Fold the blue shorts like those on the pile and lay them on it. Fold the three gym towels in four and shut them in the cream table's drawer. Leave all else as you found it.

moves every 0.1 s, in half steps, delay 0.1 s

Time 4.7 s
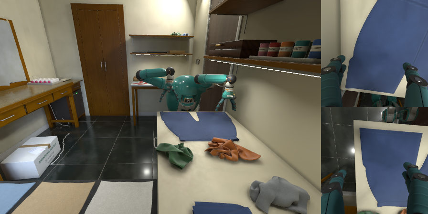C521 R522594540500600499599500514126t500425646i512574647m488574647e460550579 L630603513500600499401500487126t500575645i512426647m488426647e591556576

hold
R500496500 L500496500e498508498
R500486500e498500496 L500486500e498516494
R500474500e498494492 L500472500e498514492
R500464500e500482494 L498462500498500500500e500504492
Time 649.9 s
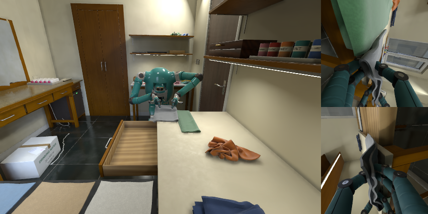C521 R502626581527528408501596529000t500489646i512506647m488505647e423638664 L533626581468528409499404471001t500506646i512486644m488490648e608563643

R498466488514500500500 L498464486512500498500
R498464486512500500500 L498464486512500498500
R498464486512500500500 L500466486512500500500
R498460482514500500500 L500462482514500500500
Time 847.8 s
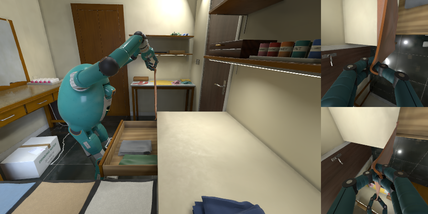C521 R491526521540579547411546499000t500499644i512507647m488497643e438518437 L490524577546588492411546498000t500506645i512496647m488497646e434510641

R484500504500500496500 L486498506
R490502502500500496500 L492500504
L496500502502500500500
hold
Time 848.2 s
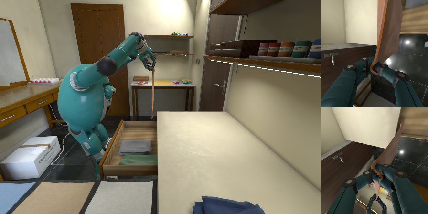C521 R488526522543577548413549499000t500499644i512507647m488497643e436518435 L487524578548587492412548498000t500506645i512496647m488497646e432510643

hold
hold
hold
R502502500 L502502500
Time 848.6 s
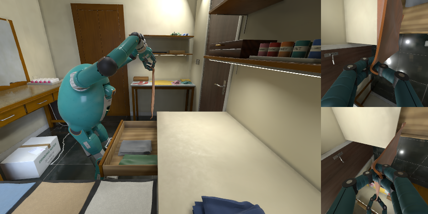C521 R488526522542577548413549499000t500499644i512507647m488497643e436518435 L487524578548587492412548499000t500506645i512496647m488497646e432509643

R504520500498500502500e522536509 L506520500500500502500e522536499
R508542500498500504500e546580515 L508542500e544574493
R510556500e554602517 L508556500500500504500e552592491
R502546500e546594517 L502546500e546586489
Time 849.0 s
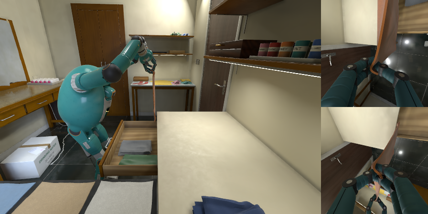C521 R489533522541578547412547499000t500499644i512507647m488497643e441526436 L488531578547588492412547498000t500506645i512496647m488497646e437517642

R494530500e534572515 L494530500500500498500e536570489
R492522500500500498500e530560517 L492524500500500496500e528556489
R492512500500498496500e527550521 L492512500e518540490
R494500500e520528519 L494500500502500498500
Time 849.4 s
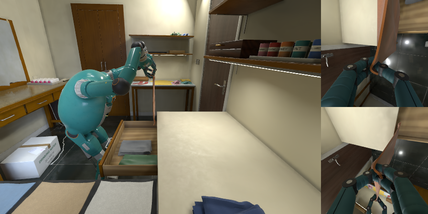C521 R488540522541578547412547499000t500499644i512507647m488497643e449544440 L487539578547588492412547498000t500506645i512496647m488497646e445534640

L496492500502500498500
R498494500 L498494500
hold
hold
